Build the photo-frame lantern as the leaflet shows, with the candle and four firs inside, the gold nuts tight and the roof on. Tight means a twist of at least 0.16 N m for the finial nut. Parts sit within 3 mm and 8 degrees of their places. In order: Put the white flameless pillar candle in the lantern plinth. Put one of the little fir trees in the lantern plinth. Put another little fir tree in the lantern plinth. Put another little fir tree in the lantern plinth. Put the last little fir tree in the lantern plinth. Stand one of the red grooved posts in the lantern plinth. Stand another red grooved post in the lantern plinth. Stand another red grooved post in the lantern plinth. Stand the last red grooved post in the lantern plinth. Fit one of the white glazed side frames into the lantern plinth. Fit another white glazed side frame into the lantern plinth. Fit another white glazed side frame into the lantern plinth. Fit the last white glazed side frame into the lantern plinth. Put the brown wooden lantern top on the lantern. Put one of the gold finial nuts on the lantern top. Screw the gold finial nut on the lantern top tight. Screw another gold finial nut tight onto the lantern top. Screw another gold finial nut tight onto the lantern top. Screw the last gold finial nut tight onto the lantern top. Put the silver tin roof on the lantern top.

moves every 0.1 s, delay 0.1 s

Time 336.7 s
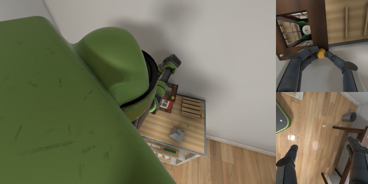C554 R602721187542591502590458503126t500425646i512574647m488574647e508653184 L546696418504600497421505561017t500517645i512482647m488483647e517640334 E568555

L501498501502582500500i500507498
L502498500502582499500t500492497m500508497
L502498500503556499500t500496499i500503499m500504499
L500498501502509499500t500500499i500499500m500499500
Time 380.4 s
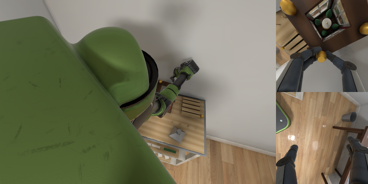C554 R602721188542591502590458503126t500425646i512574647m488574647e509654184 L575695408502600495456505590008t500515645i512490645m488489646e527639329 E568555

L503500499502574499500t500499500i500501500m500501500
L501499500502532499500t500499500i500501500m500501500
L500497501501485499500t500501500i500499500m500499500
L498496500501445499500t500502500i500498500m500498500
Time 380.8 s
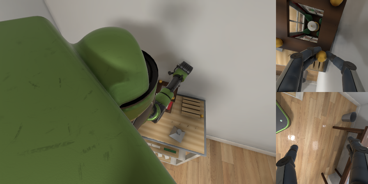C554 R602721188542591502590458503126t500425646i512574647m488574647e509654184 L576695408499600496519504598009t500516645i512490645m488488646e520644324 E568555

L497497499501427500500t500500499i500500499m500500499
L497498498501420500500t500501500i500499500m500499500
L496498498501418501500t500496500i500499501m500501500
L498499497500418501500t500498500
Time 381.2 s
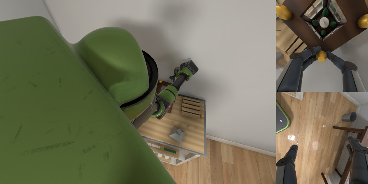C554 R602721188542591502590458503126t500425646i512574647m488574647e509654184 L576695408503600496448505585011t500517645i512489645m488487646e526640328 E568555

L499500497500422502500t500495498i500502500m500503499
L499499497500443502500t500494497i500505498m500506498
L498498497500471502500t500497499i500503499m500504499
L497497498500511501500t500500501i500501500m500501500
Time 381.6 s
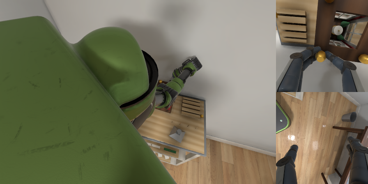C554 R602721188542591502590458503126t500425646i512574647m488574647e508654184 L576695407504600500403504525008t500514644i512489646m488488646e534631337 E568555

L496496499500544500500t500502501i500498500m500499500
L497497501500566500500m500499500
L499497501500577500500i500499500
L501498502501580500500
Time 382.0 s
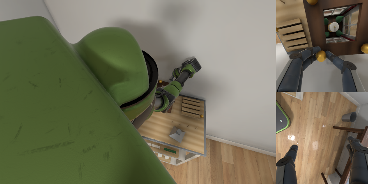C554 R602721188542591502590458503126t500425646i512574647m488574647e508653184 L575695407504600497422504562011t500516645i512488646m488487646e531634333 E568555

L502499502501582500500
L502500501502582500500
L502500500502574499500t500504500i500496500m500495500
L501499500502532499500t500513500i500486500m500487500
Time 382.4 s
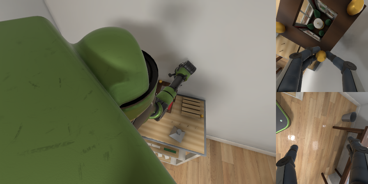C554 R602721188542591502590458503126t500425646i512574647m488574647e509654184 L576695408499600495499505600012t500516645i512487646m488486646e523642326 E568555

L500498500502484499500t500504500i500494500m500495500
L498497500501445499500t500509500i500489500m500491500
L497498499501427499500t500501500i500497500m500498500
L497498498501421500500
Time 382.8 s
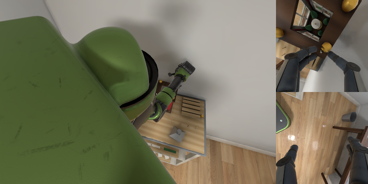C554 R602721188542591502590457503126t500425646i512574647m488574647e509654185 L576695408501600495488505599030t500525645i512477646m488477646e522643325 E568555

L496498498501418501500t500495500i500504500m500504500
L498499497500418501500t500488500i500511500m500511500
L499500497500422502500t500499500i500500501m500501500
L499500497500443502500t500496499i500503500m500503500
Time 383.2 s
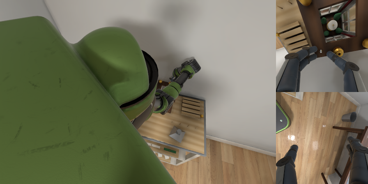C554 R602721188542591502590458503126t500425646i512574647m488574647e508654184 L576695407505600498417505555020t500519645i512481646m488482646e530636332 E568555

L498499497500471502500t500497500i500504500m500504500
L497497498500511501500t500495499i500504499m500504499
L496496500500544500500t500499500i500503500m500502500
L497496501500567500500t500499500i500501500m500501500
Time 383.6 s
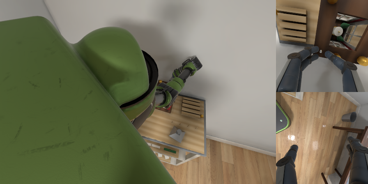C554 R602721187542591502590458503126t500425646i512574647m488574647e508653184 L575695407504600499405504530014t500516645i512484646m488485646e534630337 E568555

L498497501500577500500t500496499i500503499m500503499
L501498502501580500500t500499500i500501500m500501500
L502499502502581500500t500497499i500503499m500503499
L503500501502582500500t500501500i500500501m500499500
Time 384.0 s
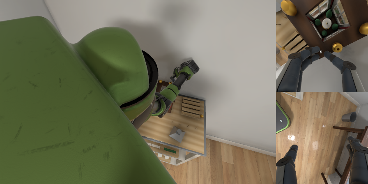C554 R602721188542591502590458503126t500425646i512574647m488574647e509654185 L575695408502600495456505590011t500514644i512486646m488486646e527639329 E568555

L502500499502574499500t500499500i500501500m500501500
L501499500502533499500t500503501i500497501m500497501
L500498500502484499500t500504501i500496500m500496501
L498498500501445499500t500514501i500488500m500487501
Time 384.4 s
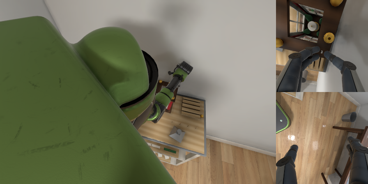C554 R602721188542591502590458503126t500425646i512574647m488574647e509654184 L576695408499600496520504598012t500515645i512485646m488486646e520644324 E568555

L497498499501427500500t500505500i500496500m500495500
L497498498501420500500t500507500i500494500m500494500
L496498498501418501500t500495500i500504500m500505500
L498499497500417501500t500494500
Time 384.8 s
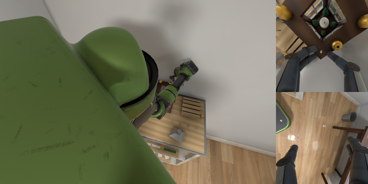C554 R602721188542591502590458503126t500425646i512574647m488574647e509654184 L576695408503600496448505585028t500523645i512478646m488478647e526640328 E568555

L499500497500422501500t500499500i500501500m500501500
L499499497500443502500t500496499i500504499m500504499
Lt500496500i500504500m500505500
Lt500496500m500505500
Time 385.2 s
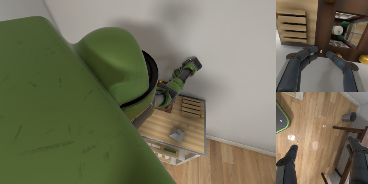C554 R602721188542591502590458503126t500425646i512574647m488574647e508654184 L576695407504600500403504525020t500519645i512482646m488482646e534631336 E568555

Lt500497501i500504501
L499499498t500498500i500501500
Lt500494498i500504499m500504499
Lt500499500i500501500m500501500
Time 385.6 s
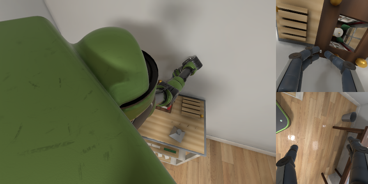C554 R602721188542591502590458503126t500425646i512574647m488574647e508654184 L575695407503600500402503519012t500515645i512486647m488486646e535629338 E568555

Lt500501500
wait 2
L500499499m500499500
L500500499
hold
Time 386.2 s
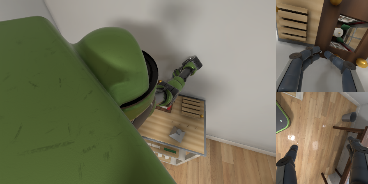C554 R602721188542591502590458503126t500425646i512574647m488574647e508654184 L575696407503600499402503519011t500515645i512486647m488487646e535629338 E568555

hold
hold
Lt500505500i500495500m500495500
Lt500513500i500487500m500487500
Lt500514500i500486500m500486500
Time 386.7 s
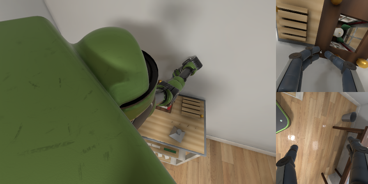C554 R602721188542591502590458503126t500425646i512574647m488574647e508654184 L576696407503600499402503519015t500517645i512485647m488485646e535628339 E568555

hold
hold
hold
hold
hold
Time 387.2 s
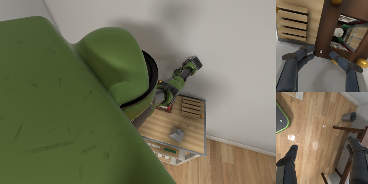C554 R602721188542591502590458503126t500425646i512574647m488574647e508654184 L576696407503600499402503519040t500529645i512472647m488472646e535628339 E568555

hold
L499496499
L499493499
L499490499
L499487498
L499484498
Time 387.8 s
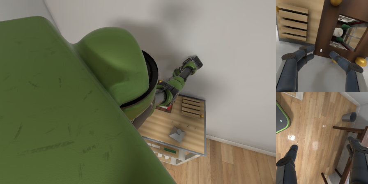C554 R602721188542591502590458503126t500425646i512574647m488574647e508654184 L576694407503600499402503519040t500529645i512472647m488472646e535628338 E568555

L499481499
L496480501
L491481504t500504500i500496500m500496500
L484484507
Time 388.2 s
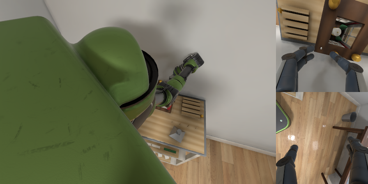C554 R602721188542591502590458503126t500425646i512574647m488574647e508654184 L575689407503600500402503519040t500529645i512472647m488472646e535629338 E568555

L478489511t500504500i500496500m500496500
L475493512t500505500i500494500m500494500
L476496512
L483498508
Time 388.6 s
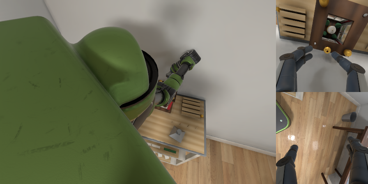C554 R602721188542591502590458503126t500425646i512574647m488574647e508654184 L569685411503600499402503519051t500535645i512466647m488467646e532630339 E568555

hold
hold
hold
hold
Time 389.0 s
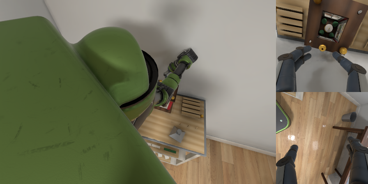C554 R602721188542591502590458503126t500425646i512574647m488574647e509654184 L566685412503600499402503519055t500536645i512464647m488464646e530631340 E568555

L499497498505511499500t500498500i500502500m500502500
L498496498509524497500t500494499i500505499m500504499
L497497498513534496500t500499500i500501500m500501500
L497499498514538495500t500496500i500504500m500504500
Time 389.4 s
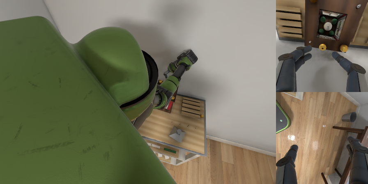C554 R602721187542591502590458503126t500425646i512574647m488574647e508654184 L566685412505600504405504533050t500533645i512466646m488466646e528633337 E568555

L496502498514539493500t500500501i500501500m500500501
L497505498513540492500t500496500i500503500m500503500
L496506499512540490500t500498500i500503500m500503500
L496507500512540489500t500498500i500502500m500502500
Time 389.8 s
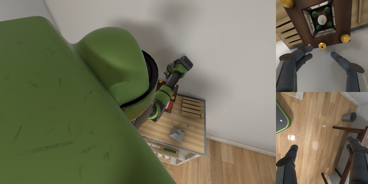C554 R602721188542591502590458503126t500425646i512574647m488574647e509654185 L565686413516598513428502569046t500531645i512468646m488468646e520644326 E568555

L496507501510540487500t500495499i500505499m500505499
L496507501509540486500t500499500i500501500m500501500
L496508501507538485500t500496500i500503500m500503500
L496509501506535486500t500501501i500500501m500501501
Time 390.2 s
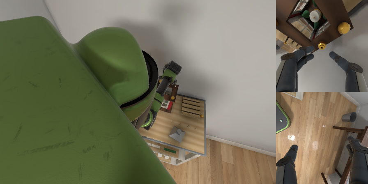C554 R602721188542591502590458503126t500425646i512574647m488574647e509654185 L565689413534593512465502593040t500528645i512472646m488471646e510650317 E568555

L497506501504525489500t500498500i500502500m500502500
Lt500502500i500500501m500500501
Li500499500m500499500
Li500499500m500499500
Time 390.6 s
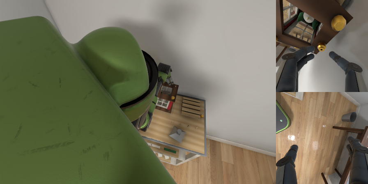C554 R602721188542591502590458503126t500425646i512574647m488574647e509654184 L565691414547588504491500600038t500528645i512472647m488472647e505652316 E568555

hold
hold
L499504499m500501500
L499509498500501500500
L499513498
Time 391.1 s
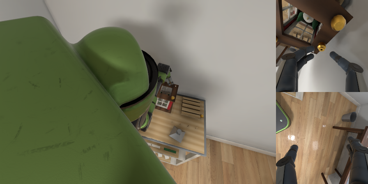C554 R602721188542591502590458503126t500425646i512574647m488574647e509654185 L565691414547588504491500600041t500529645i512472647m488471647e504652316 E568555

L499513498
L499511499
L499509499
hold
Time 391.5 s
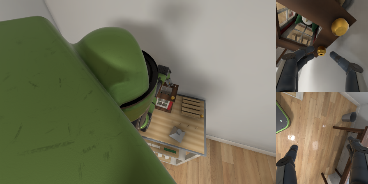C554 R602721188542591502590458503126t500425646i512574647m488574647e509654184 L565695413547588504492500600040t500529645i512472647m488472647e504652315 E568555

hold
hold
Lt500496500i500504500m500504500
L500499498i500505500m500505500
Lt500496500i500501500m500505500
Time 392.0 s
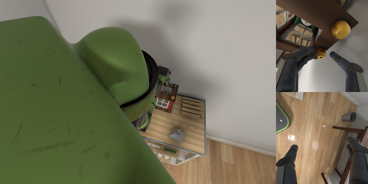C554 R602721188542591502590458503126t500425646i512574647m488574647e509654184 L565696413547588504492500600039t500529645i512472647m488473647e504652315 E568555

Lt500496500m500505500
Lt500496500i500499500m500505500
Lt500496500m500505500
Lt500496500m500505500
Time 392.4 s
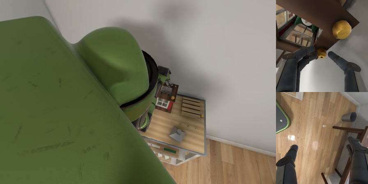C554 R602721188542591502590458503126t500425646i512574647m488574647e509654185 L565696413547588504492500600031t500524645i512473647m488479647e504652315 E568555

Lt500496500m500505500
L499499499t500496500m500505500
Lt500496500m500505500
Lt500499500i500502500m500501500
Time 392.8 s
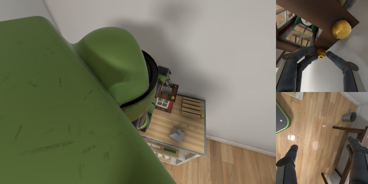C554 R602721188542591502590458503126t500425646i512574647m488574647e509654184 L565696413547588504492500600024t500519645i512472647m488484647e504652315 E568555

Lt500496499i500505499m500503499
Lt500492497i500508498m500507497
Lt500489495i500510497m500509496
Lt500490496m500509496
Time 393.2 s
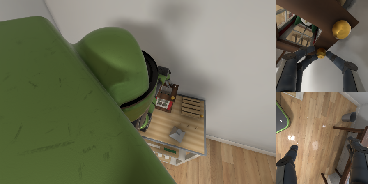C554 R602721188542591502590458503126t500425646i512574647m488574647e509654185 L565696413547588504492500600021t500517645i512473647m488485647e504652315 E568555

Li500509498m500510496
Lt500498500m500502500
Lt500499500i500504499m500500501
L500499500t500501500i500501500m500498501
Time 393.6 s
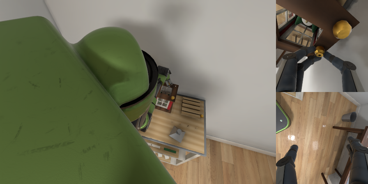C554 R603721188542591502590458503126t500425646i512574647m488574647e509654185 L565696413547588504492500600010t500511642i512475646m488492644e504652315 E568555

L500498499t500501500i500499500m500498500
L500498498t500503500i500498500m500496500
L500497496499499503500t500504500i500496500m500495500
L499496496498496509500t500508500i500494500m500492500
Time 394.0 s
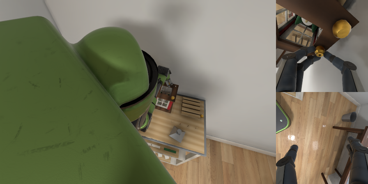C554 R602721188542591502590458503126t500425646i512574647m488574647e509654184 L565696413547588504492500600013t500512643i512474646m488490645e504652315 E568555

L499495496496493514500t500512502i500494500m500486501
L499494497496491517500t500512502i500497500m500487501
L500494498495490518500t500509502i500501500m500490501
L499495498495490519500i500504500m500494501
